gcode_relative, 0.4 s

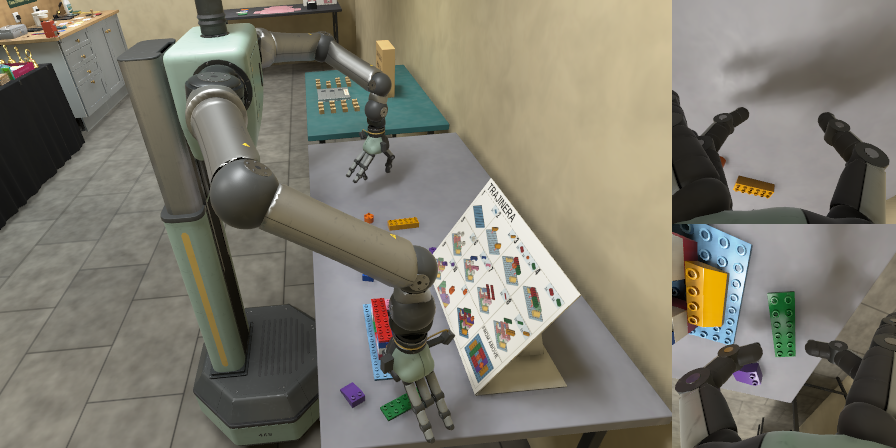R 403 -610 795, -1 1 -100, 41 -91 -1, 42, tips 0 -31 129, 23 100 132, 0 29 131, -23 102 129. L 476 259 820, 0 1 -100, 92 39 1, 76, tips 0 48 145, 23 -102 129, 0 -46 146, -23 -101 131. Base. Camera 273 -1119 1558, 3 82 -57, 100 -7 -6

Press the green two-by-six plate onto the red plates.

T1 G91 G1 X-0.4 Y-0.5 Z-1.4 A0.0 B0.0 C0.0 S41.5
